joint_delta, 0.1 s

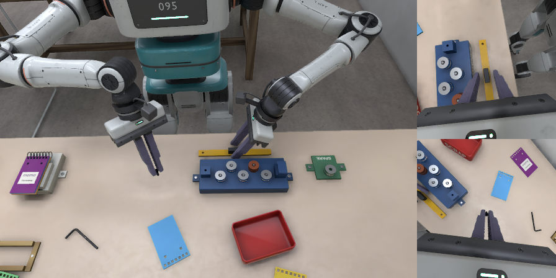R joints 89 29 -86 107 -106 82 -138, 493 -51 121, 32 13 -94, 58 -81 8, 9. L joints 64 63 -77 118 -89 67 -41, 381 168 25, -1 -42 -91, -100 3 0, 39. Torso joints 383. Base. Camera 851 111 730, -59 -3 -81, 2 100 -5

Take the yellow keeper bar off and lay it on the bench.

R500500500500500500500492 L503501502502503503502500 B500500500
